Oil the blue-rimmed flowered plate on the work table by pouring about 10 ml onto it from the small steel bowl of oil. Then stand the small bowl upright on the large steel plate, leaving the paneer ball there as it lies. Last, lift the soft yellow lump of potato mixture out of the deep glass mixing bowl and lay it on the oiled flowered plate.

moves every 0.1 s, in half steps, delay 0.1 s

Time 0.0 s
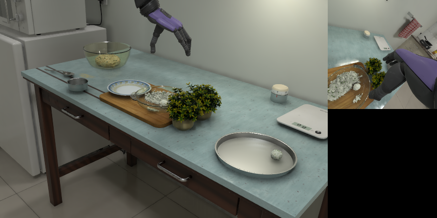C524 R505568518503600506599498487093t515490622i521603619m504605623r487605619l472601598e441508456

hold
R486498508502496499500
R466496518504488501500
R439494533506480500500
R421492542507472502500
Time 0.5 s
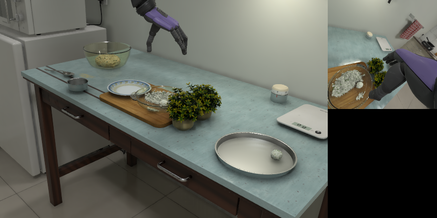C524 R501567521503600508600498492093t515490622i521603619m504605623r487605619l472601598e440509455

R406488550509468502500
R403488552511468501500
R401488554511468501500
R403488554511466501500
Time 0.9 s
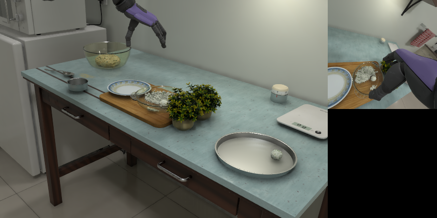C524 R482565531500599514599498513093t515490622i521603619m504605623r487605619l472601598e435511450

R403488554511466503500
R403490552511466503500
R403488554511466501500
R403488554511466501500
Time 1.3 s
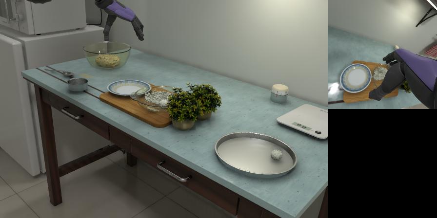C524 R462563542495598520593497536093t515490622i521603619m504605623r487605619l472602598e431512446

R403488554511468503500
R405488551509468503500
R405488553511466501500
R404486555511466501500
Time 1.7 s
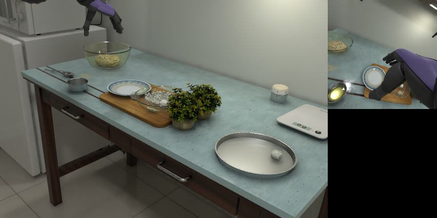C524 R443560553489596525582495556093t515490622i521603619m504605623r487605619l472601598e428512446

R405488551511468503500
R410488549509470503500
R424492541509474502500
R441492534507480502500
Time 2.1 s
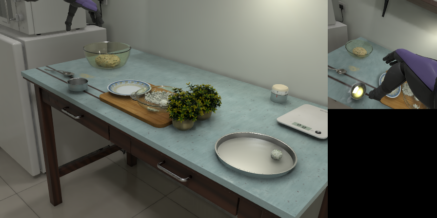C524 R424558563482594528568491573093t515490622i521603619m504605623r487605619l472602598e426511448

R464496519504486501500
R486498508
hold
hold
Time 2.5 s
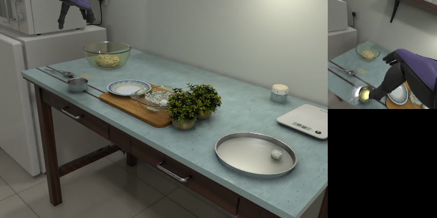C524 R417557567480593529562489578093t515490622i521603619m504605623r487605619l472602598e425511450

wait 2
R500504500
R500514500e500514500
R500528500e500528500
R502540499e500542500
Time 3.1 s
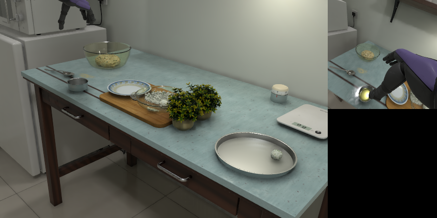C524 R417558567480593529562489578093t515490622i521603619m504605623r487605619l472602598e425511450

R500548500e500544500
R500556500e502546499
R500552500e500544500
R500546500e500544500
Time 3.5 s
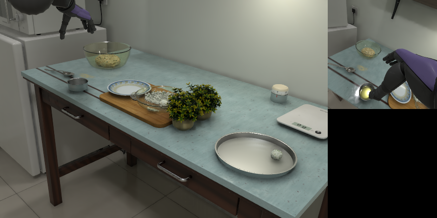C524 R417568567480593529562489578093t515490622i521603619m504605623r487605619l472602598e425520450

R500542500e500544500
R500544500e500544500
R500544500e500544500
R500544500e500544500
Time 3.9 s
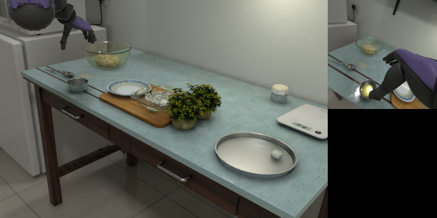C524 R417577567480593529562489578093t515490622i521603619m504605623r487605619l472602598e425529450

R500542500e500544500
R500542500e500544500
R500542500e500544500
R500542500e500544500
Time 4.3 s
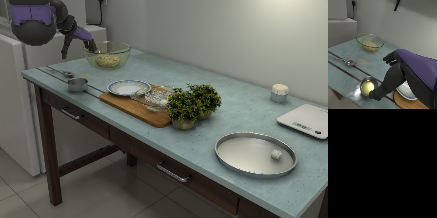C524 R417586567480593529562489578093t515490622i521603619m504605623r487605619l472602598e425538450

R500542500e500544500
R500536500e500544500
R500524500e500538500
R500510500
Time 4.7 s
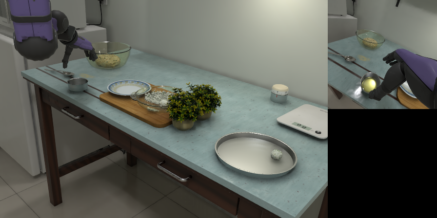C524 R417594567480593529562489578093t515490622i521603619m504605623r487605619l472602598e425547450

hold
hold
hold
hold
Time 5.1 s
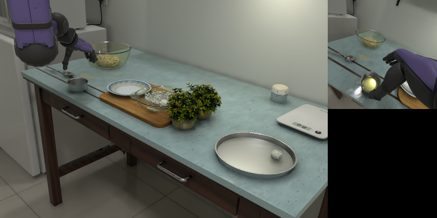C524 R417595567480593529562489578093t515490622i521603619m504605623r487605619l472602598e425549450

R498526501
R497554503
R494578508500502500500
R491584513
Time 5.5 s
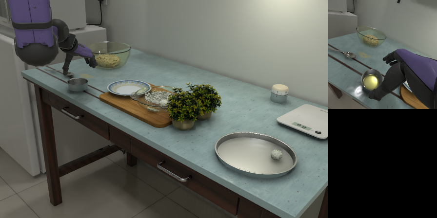C524 R417603567480594529562489578093t515490622i521603619m504605623r487605619l472602598e425549450

R490574515
R491558511
R493540510
R492530509
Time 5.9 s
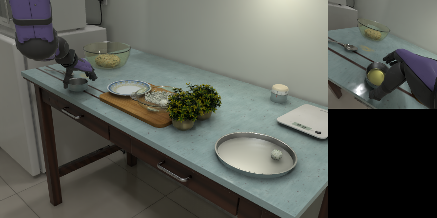C524 R415617570480593529563489577093t515490622i521603619m504605623r487605619l472602598e423547457

hold
hold
R500500500
hold
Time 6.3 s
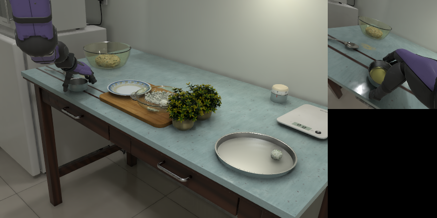C524 R415619571480593529563489577093t515490622i521603619m504605623r487605619l472602598e422546458

hold
Rt500508500i500493502m500492500r500492500l500494503
Rt500512500i500489503m500488500r500488500l500492504
Rt500511500m500488500r500489500l500493504
Rt500511500i500503499m500488500r500490499l501495502
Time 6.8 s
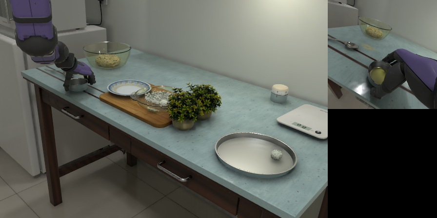C524 R415619571480593530563489577081t515499622i521596621m504596623r488596620l472595602e422546458

Rt500505500i500507498m500488500r500489500l501493503
Rt500496500i500497501m500498500r500495500
Rt500503501i500487503m500503500l500497501
Rt501513501i499484503m500503500
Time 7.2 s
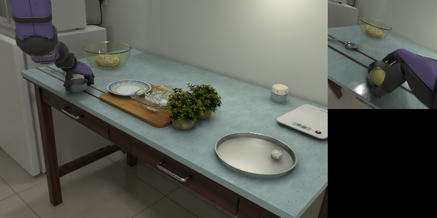C524 R415619571480593529563489577078t515500622i521596621m504589623r488586620l472588605e422546458

Rt501518500i499486502m500499500
Rt501519500m500498500
Rt501520499i500486501m500496499r500498500l500498501
hold
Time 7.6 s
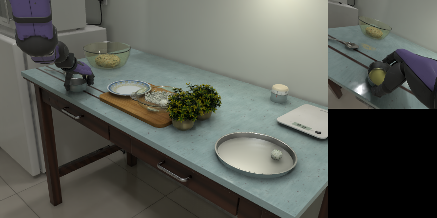C524 R415619571480593529563489577074t515501623i521592622m504589623r488586620l472588605e422546458

R500490500m500498500
R500472500
R510450499
R527432494498498499500
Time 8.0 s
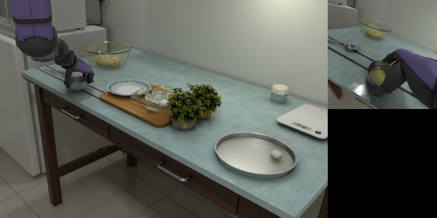C524 R415616571480593530563489577073t514502622i522592622m504588623r488585620l472586605e422546457

R555438488497498497500
R580458483496496493500
R600482477495496491500
R605494475493496492500
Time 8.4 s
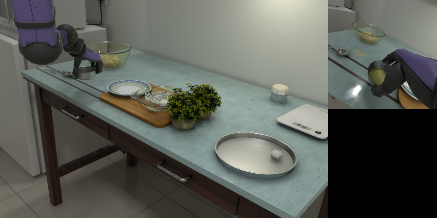C524 R427605568482595527561489579073t514503623i522592622m504588623r488585620l472586605e427549452

R605500475493496492500
R605500475495494491500
R607500475495494491500
R607500475495496491500
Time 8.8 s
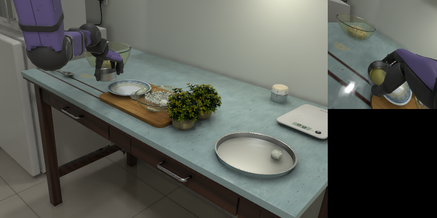C524 R448605563487597522557489581073t514503623i522592622m504588623r488585620l472586605e433551446

R602500478495496491500t503518499i498485501
R598502478493496492500
R586500479494496493500
R566498485496498495500
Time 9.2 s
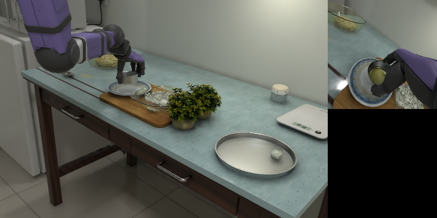C524 R469605558492598518554489583073t516503623i521592622m504588623r488585620l472586605e438551444

R541500490
R518500497499500498500t500518499i500485502
hold
hold
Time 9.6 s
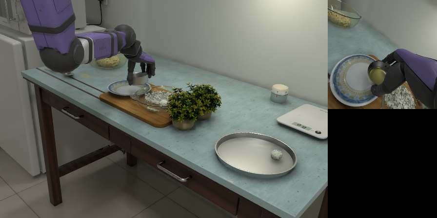C524 R477605556494598517553489584073t516503623i521593622m504588623r488585620l472586605e441551444

hold
hold
hold
hold
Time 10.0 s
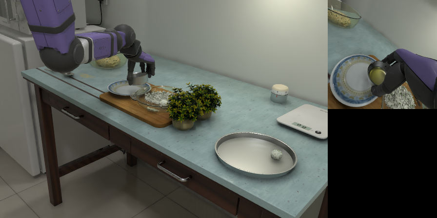C524 R476605556494598517553489584073t515502623i521592622m504588623r488585620l472586605e441551444

hold
hold
hold
hold
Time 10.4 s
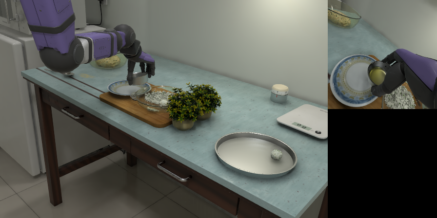C524 R476605556494598517553489584073t515502623i521592622m504588623r488585620l472586605e441551444

hold
hold
hold
hold
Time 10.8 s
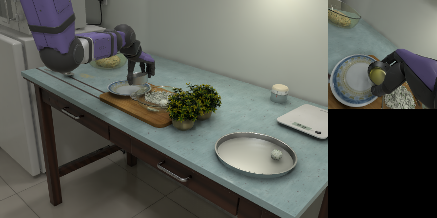C524 R476605556494598517553489584073t515502623i521592622m504588623r488585620l472586605e441551444

Rt500518499m501499500
hold
R500500500499498496500
R498500501495496491500
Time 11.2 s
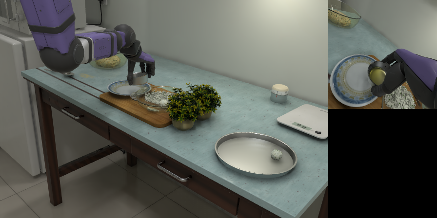C524 R476605556494598517553489584073t514502623i522592622m504588623r488585620l472586605e441551444

R497500503491494484500
R497500505487494477500
R498500507485492471500
R495502506484492467500
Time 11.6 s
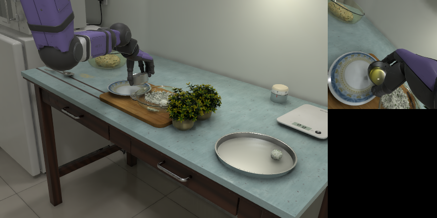C524 R477605557506599510548488587073t514502623i522592622m504588623r488585620l472586605e440551446

R493504506484492467500
R493502506484492467500
R493502506485492469500
R493502504486494473500
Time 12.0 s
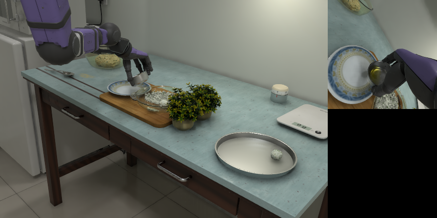C524 R476606557528596501540488591073t514502623i522592622m504588623r488585620l472586605e436549452

R492502502487496477500
R495500504489498478500
R495500504492498479500
R495498504492500481500
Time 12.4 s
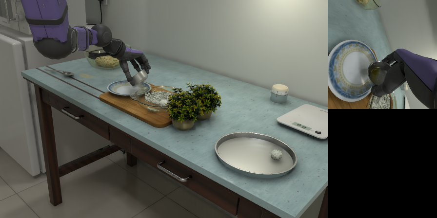C524 R476606558544590494535489593073t514502623i522592622m504588623r488585620l472586605e433547457

R494496502491500484500t502518499i499486501
R495496504491500484500
R495496504494500485500
R496496501494500487500
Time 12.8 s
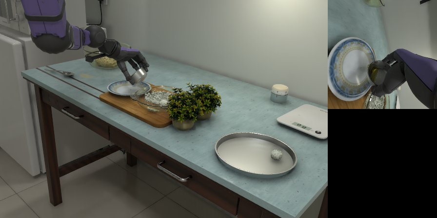C524 R475605558554584489534490594073t515502623i522592622m504589623r488585620l472586605e431545462

R496496501497500490500
R498498501498500492500
hold
hold
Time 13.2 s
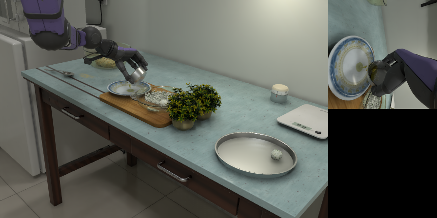C524 R475604558559579487533490594073t515503623i522592622m504589623r488585620l472586605e429543465

hold
hold
hold
hold
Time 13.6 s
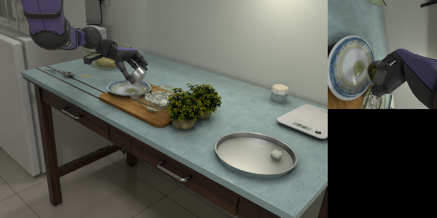C524 R475604558559579487533490594073t515503623i522592622m504589623r488585620l472586605e429543465

hold
hold
hold
hold
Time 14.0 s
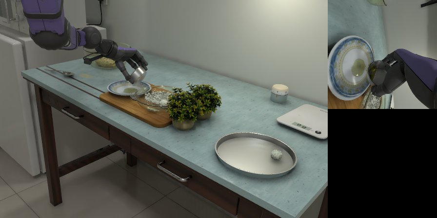C524 R475604558559579487533490594073t515503623i522592622m504589623r488585620l472586605e429543465

hold
hold
R502500499502502508500
R504502499505502517500
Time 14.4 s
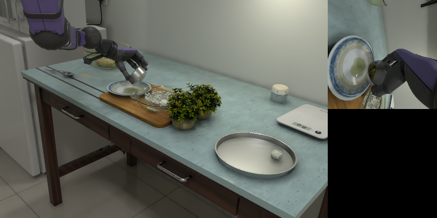C524 R475604558559580487533490594073t515503623i522592622m504589623r488585620l472586605e429543465

R510502497510502526500
R511504495513502531500
R511502495516502535500
R510500493516502535500
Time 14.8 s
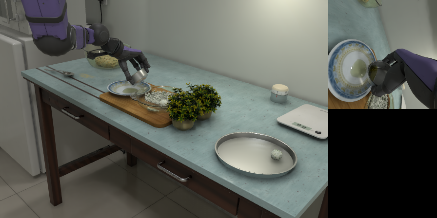C524 R476605558543590493537490593073t515503623i522592622m504589623r488585620l472586605e432546460

R508494493518506534500
R507490494518508534500
R505488494518510534500
R506486492518512532500
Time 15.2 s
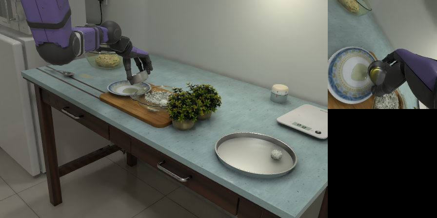C524 R476604557520598503543488589073t515503623i522592622m504589623r488585620l472586605e437549452

R506482492518514532500
R508474491517516530500
R514460490519520528500
R516446485517524524500
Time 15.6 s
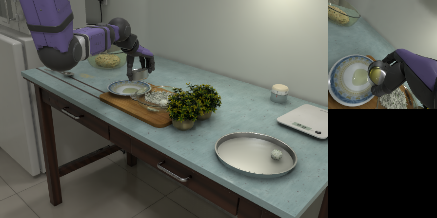C524 R477600556500599514555488583073t515503623i522592622m504589623r488585620l472586605e439551446

R518436484519528522500
R520434484516528520500
R528440473515530516500
R538452458512534513500
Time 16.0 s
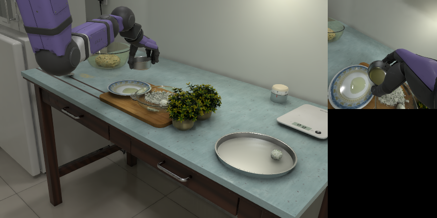C524 R480587553489596527571488569073t515503623i522592622m504589623r488585620l472586605e439552441

R549472433507536508500
R562486419503538503500
R570496411500538500500
R569502409499538498500
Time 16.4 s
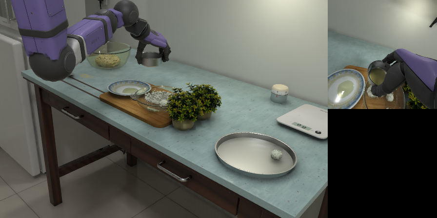C524 R491581540492593535587489548073t515503623i522592622m504589623r488585620l472586605e438553435

R571502408498538499500
R570502406498540499500
R571500408498540499500
R570502406498538499500
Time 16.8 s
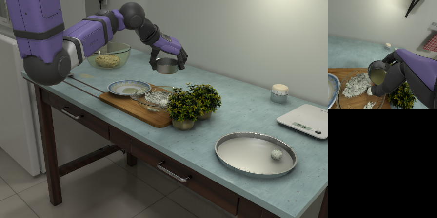C524 R505581521502593536597489523073t515503623i522592622m504589623r488585620l472586605e437554430

R570502406498538499500
R570502406499538498500
R572500410500538500500
R571502408498540501500
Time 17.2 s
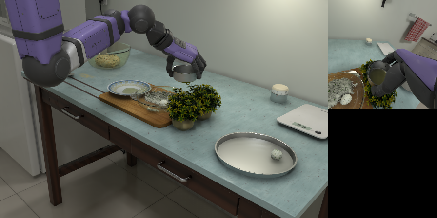C524 R519581502511593534599489497073t515503623i522592622m504589623r488585620l472586605e437554428

R572500410498540499500
R569500409498538499500
R571500408498538499500
R572500410500538500500
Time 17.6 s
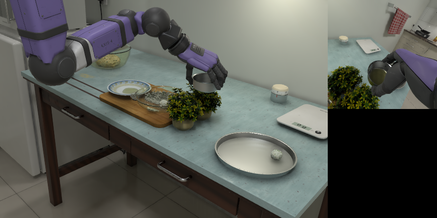C524 R534581484520594529595489471073t515503623i522592622m504589623r488585620l472586605e440554430

R570500411500538500500
R569500409498540501500
R570506411498538499500
R567518418499536498500
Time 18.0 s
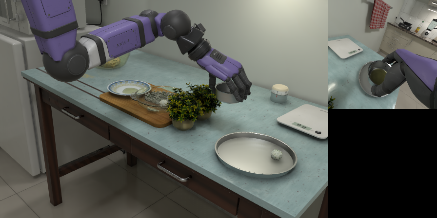C524 R548582465527594523584490446073t515503623i522592622m504589623r488585620l472586605e446553434

R551552431500528500500
R535582456500520500500
R515602479
R505602494
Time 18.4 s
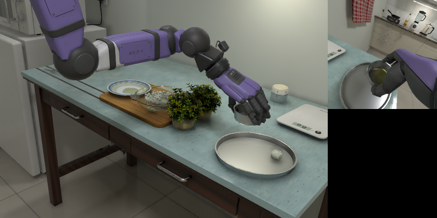C524 R558593453530594518572490432073t515503623i522592622m504589623r488585620l472586605e451552434

R499586502
R497564503
R499534502
hold
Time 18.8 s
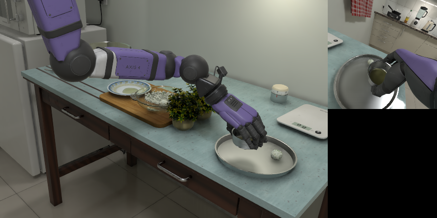C524 R558609452531594517572489432073t515503623i522592622m504589623r488585620l472586605e450552432

R501500502
hold
hold
hold
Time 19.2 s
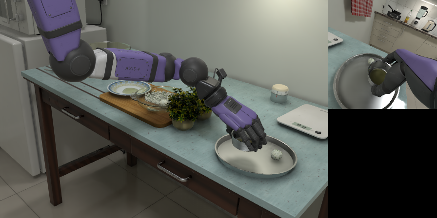C524 R558610452531594518572489432073t515503623i522592622m504589623r488585620l472586605e450552432

R501502502t502518499m499498500
R501506502
R502510501
R502512501
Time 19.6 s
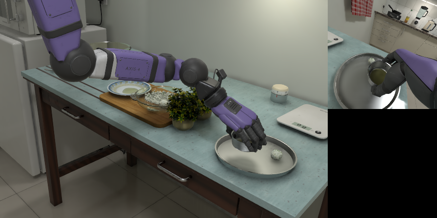C524 R558611453531594518572489432073t515503623i521592622m503588623r488585620l472586605e450552432

R502512501
R501510504
R501510502
R501512502
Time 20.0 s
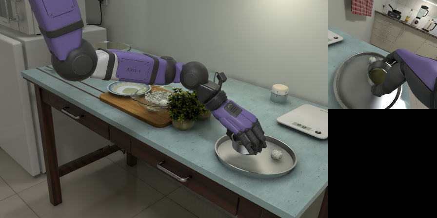C524 R559613453531594518572489432073t516503623i521592622m503588623r488585620l472586605e451552433

R502512499
R502510499
R500510500
R500512500t500518499
